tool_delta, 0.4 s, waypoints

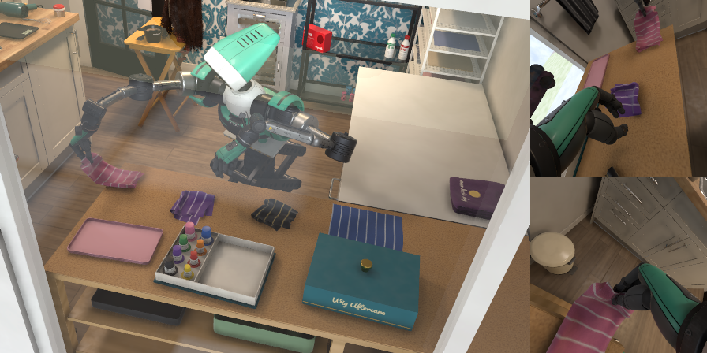R -585 1128 1584, 27 96 -6, -94 27 20, 0, tips 11 40 126, 22 51 126, 1 51 127, -10 43 56, -22 42 51. L -68 1072 1479, 0 100 1, 93 0 37, 19, tips 15 -30 124, 23 -63 125, 6 -64 125, -10 -40 66, -21 -39 59. Base. Camera 1993, 4 59 81, 100 -7 0

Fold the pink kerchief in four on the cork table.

R498483490490500499500t506527490i498487495m504487493r500500500l501499501 L500500500500500500501t500500500i500499500m500500500r500500500l501500500 B500500500
